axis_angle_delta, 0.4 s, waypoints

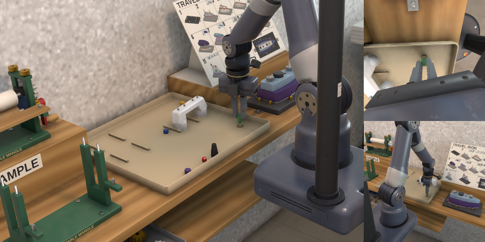R 387 -36 50, 0 0 -100, -95 -32 0, 14. Base. Camera -758 1189 850, 68 -59 -44, -68 -73 -8

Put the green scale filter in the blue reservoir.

position: -0.3 -1.0 4.8; gripper: 1.0
base: 0.0 0.0 0.0
